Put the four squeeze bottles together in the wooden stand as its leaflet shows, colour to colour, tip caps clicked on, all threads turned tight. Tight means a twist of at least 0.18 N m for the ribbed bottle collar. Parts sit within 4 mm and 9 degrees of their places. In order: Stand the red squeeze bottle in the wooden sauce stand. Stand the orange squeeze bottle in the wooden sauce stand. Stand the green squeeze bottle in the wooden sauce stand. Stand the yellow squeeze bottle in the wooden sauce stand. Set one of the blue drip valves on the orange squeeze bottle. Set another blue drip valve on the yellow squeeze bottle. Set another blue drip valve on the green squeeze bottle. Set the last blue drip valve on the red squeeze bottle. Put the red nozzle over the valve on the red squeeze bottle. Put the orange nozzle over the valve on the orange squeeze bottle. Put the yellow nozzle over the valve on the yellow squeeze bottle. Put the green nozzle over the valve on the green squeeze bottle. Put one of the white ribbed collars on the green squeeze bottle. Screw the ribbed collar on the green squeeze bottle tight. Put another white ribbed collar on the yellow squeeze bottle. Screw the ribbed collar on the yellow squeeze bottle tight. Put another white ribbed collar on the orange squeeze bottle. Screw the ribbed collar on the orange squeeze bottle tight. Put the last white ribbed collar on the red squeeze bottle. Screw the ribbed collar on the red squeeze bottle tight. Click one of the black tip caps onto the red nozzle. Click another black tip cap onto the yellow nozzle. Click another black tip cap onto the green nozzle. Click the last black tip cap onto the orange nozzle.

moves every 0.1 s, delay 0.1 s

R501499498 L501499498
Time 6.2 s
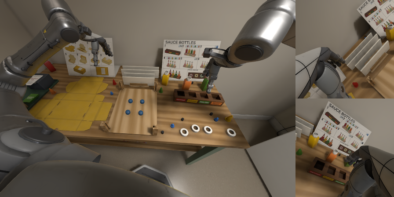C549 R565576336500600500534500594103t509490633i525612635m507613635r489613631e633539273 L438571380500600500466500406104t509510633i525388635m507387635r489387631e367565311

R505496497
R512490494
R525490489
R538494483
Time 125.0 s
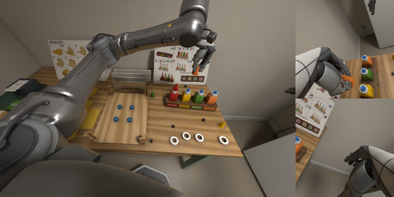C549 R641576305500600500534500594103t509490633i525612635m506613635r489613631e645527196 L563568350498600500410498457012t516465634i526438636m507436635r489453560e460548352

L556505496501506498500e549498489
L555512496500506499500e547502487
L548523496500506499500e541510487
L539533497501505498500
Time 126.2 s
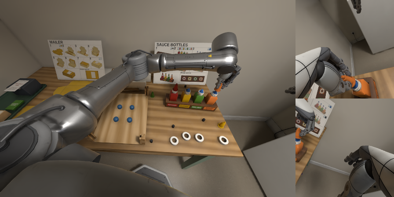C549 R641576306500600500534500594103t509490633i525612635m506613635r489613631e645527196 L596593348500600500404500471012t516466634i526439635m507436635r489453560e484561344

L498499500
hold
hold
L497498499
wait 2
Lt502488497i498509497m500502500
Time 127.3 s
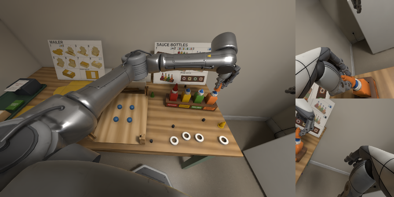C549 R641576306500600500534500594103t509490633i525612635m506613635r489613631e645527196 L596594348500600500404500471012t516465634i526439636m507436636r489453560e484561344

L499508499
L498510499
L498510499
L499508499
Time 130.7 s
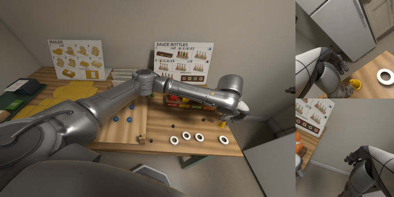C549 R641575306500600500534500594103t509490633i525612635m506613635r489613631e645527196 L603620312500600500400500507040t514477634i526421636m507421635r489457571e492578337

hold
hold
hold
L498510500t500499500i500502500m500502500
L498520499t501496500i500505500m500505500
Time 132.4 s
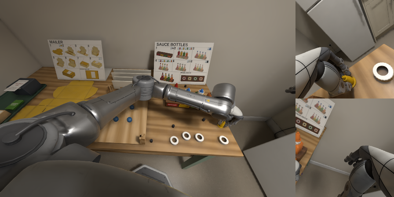C549 R641575306500600500534500594103t509490633i525612635m506613635r489613631e645527196 L603629312500600500400500507015t515470635i525438635m507440636r489457571e491584335

Lt501487497i499507499m499502498r500500498
Lt501489498i500505499m499500498r500500497
L498497500t501489497i499506498m500502498r500500497
L498485500i499507498r500500497
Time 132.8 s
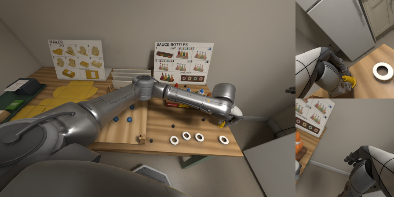C549 R641575306500600500534500594103t509490633i525612635m506613635r489613631e645527196 L602629312500600500400500507012t516467634i526439636m506440635r489457568e491584335

L498470501500499500500t501490498r500500497e502481505
L493456505500497500500t501491498r500500497e499473509
L486450510500494500500e494472512
L478452518500493500500t501490498i498508497m500502500r500499497e485474515
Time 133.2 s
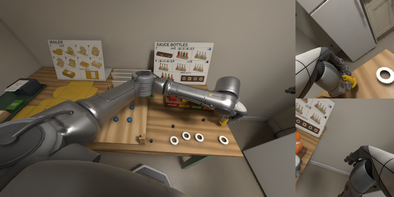C549 R641576306500600500534500594103t509490633i525612635m506613635r489613631e645527196 L601617314500600500400500504012t516467634i527439636m507440634r489457565e489575339

L471458525500492500500t501489497
L465467532500491500500t501488496i497509496m500503499r500499497
L460475535500491501500t501487496r500499498
L458481538500491501500t501487496i497510496
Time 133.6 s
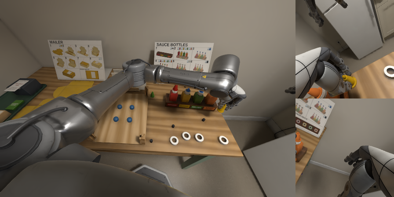C549 R641575306500600500534500594103t509490633i525612635m506613635r489613631e645527196 L589601325501600500400501492011t516467634i526439636m507440635r489455562e477568346

L458484538500491501500t501487497r500498499
L457485538500491501500t501487497
L457485537499492501500
L461487535499493500500
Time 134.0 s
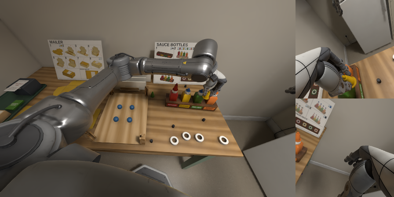C549 R641575306500600500534500594103t509490633i525612635m506613635r489613631e645527196 L572594341500600500402500479011t516467634i526439636m507440635r489453560e460565351

L466490531500495500500
L475498522500497501500t501487496
L483504513500498501500t501487496
L492505506t501487496
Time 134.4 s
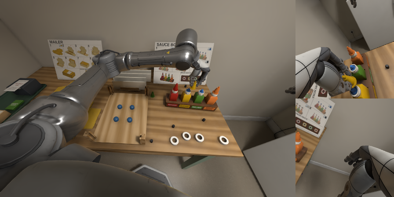C549 R641575305500600500534500594103t509490633i525612635m506613635r489613631e645527195 L560592353500600500404500473011t516467634i526439636m507440635r489453560e449564352

Lt501488496
Lt501488496m500502499
Lt501487497
L498499499t501487497
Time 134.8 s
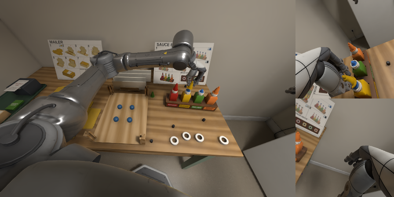C549 R641576305500600500534500594103t509490633i525612635m506613635r489613631e645527196 L559593353500600500404500473011t516467634i526439636m507440635r489453560e449565352

Lt501487497
Lt501488496i498511496
L499499498t501488496
Lt501488497m500502500
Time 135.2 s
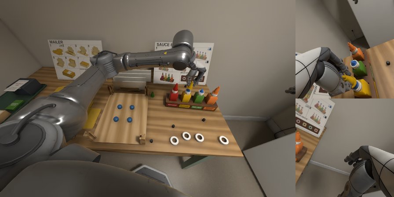C549 R641575305500600500534500594103t509490633i525612635m506613635r489613631e645527196 L559593353500600500404500473011t516467634i527439636m507440635r489453560e449565352

Lt501487497
Lt501491498i497508497m500501500
Lt501491498
L498500500t501491498
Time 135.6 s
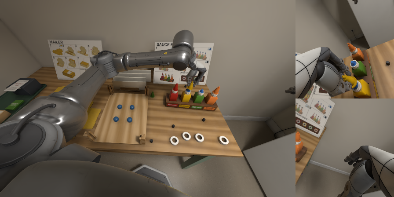C549 R641575305500600500534500594103t509490633i525612635m506613635r489613631e645527196 L559593353500600500404500473012t516467634i526439636m507440635r489453560e449565352

L497503501t501491498
L497507502e498501500
L498509501
L499510500
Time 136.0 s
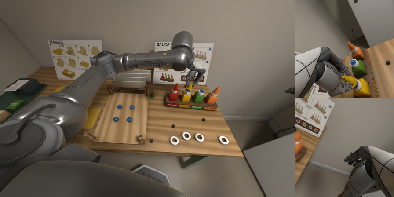C549 R641575305500600500534500594103t509490633i525612635m506613635r489613631e645527196 L559595354500600500404500473012t516468635i526439636m507440635r489453560e448565352

L499510499
L499508499
hold
hold
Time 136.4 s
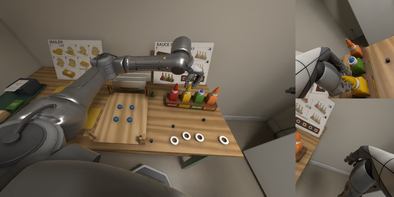C549 R641575306500600500534500594103t509490633i525612635m506613635r489613631e645527196 L559599354500600500404500473012t515468635i526439636m507440635r489453560e448567352

Lt501489497
Lt501489497
Lt501489497
Lt501492498i499506498
L498499499t500497499i500502499
Lt500501500i500499500m500499500
hold
Lt500501500i499499500m500498500
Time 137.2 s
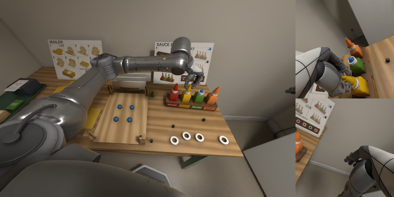C549 R641575306500600500534500594103t509490633i525612635m506613635r489613631e645527196 L559598354500600500404500473015t515469635i526438636m507439635r489453560e447567352

Li500499500
Lt500503500i500497500m500497500
Lt499505500i500492500m500492500r500501503
L499498499t499507499i500488499m500488500r500501506
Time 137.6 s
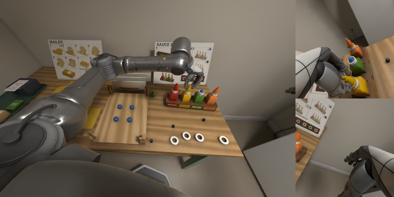C549 R641575305500600500534500594103t509490633i525612635m506613635r489613631e645527196 L559599354500600500404500473024t515473635i526432636m507433635r489454562e447567352

Lt499508499i500488499m500487500r500501506
Li500491500m500491500r500501506
L499493500500501500500t500502500r500502505
L498481500500503500500t500499500
